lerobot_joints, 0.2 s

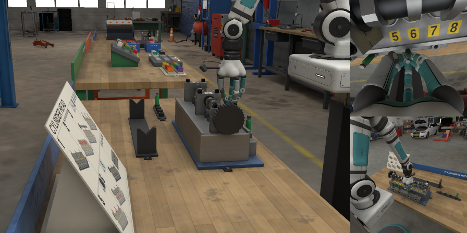R joints 15 15 140 0 26 138, 387 -85 132, 0 0 -100, -89 -46 0, 8, tips 0 -12 148, 10 -2 149, 5 10 147, -9 10 149, -14 -4 148. Torso joints 733. Base. Camera 825 1316 466, -16 -95 -26, -99 17 1
{"j1.pos": 14.7, "j2.pos": 14.7, "j3.pos": 139.7, "j4.pos": -0.1, "j5.pos": 25.6, "j6.pos": 138.0, "grip.pos": 5, "thumb_x.pos": 0.0, "thumb_y.pos": -11.6, "thumb_z.pos": 147.5, "index_x.pos": 10.0, "index_y.pos": -1.7, "index_z.pos": 149.1, "middle_x.pos": 5.5, "middle_y.pos": 9.7, "middle_z.pos": 147.2, "ring_x.pos": -9.0, "ring_y.pos": 10.3, "ring_z.pos": 148.6, "little_x.pos": -13.7, "little_y.pos": -3.7, "little_z.pos": 147.7, "t1.pos": 733.1, "forward.pos": 0.0, "left.pos": 0.0, "turn_left.pos": 0.0}

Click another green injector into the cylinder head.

{"j1.pos": 14.8, "j2.pos": 14.7, "j3.pos": 139.5, "j4.pos": -0.2, "j5.pos": 25.7, "j6.pos": 138.1, "grip.pos": 5, "thumb_x.pos": 0.0, "thumb_y.pos": -12.0, "thumb_z.pos": 146.5, "index_x.pos": 10.8, "index_y.pos": -2.7, "index_z.pos": 147.6, "middle_x.pos": 6.5, "middle_y.pos": 10.2, "middle_z.pos": 146.2, "ring_x.pos": -9.0, "ring_y.pos": 10.3, "ring_z.pos": 147.6, "little_x.pos": -12.3, "little_y.pos": -3.2, "little_z.pos": 146.8, "t1.pos": 733.1, "forward.pos": -0.1, "left.pos": 0.1, "turn_left.pos": 0.0}
